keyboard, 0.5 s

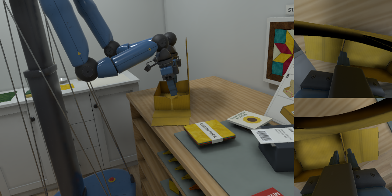R 87 328 974, 19 98 -4, -16 -1 -99, 29. L 115 345 1211, 5 100 -1, -19 0 -98, 0. Base. Camera 419, -4 33 94, 99 10 0

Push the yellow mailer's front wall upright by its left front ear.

R> a9 f67 w1 i1 j7 x29
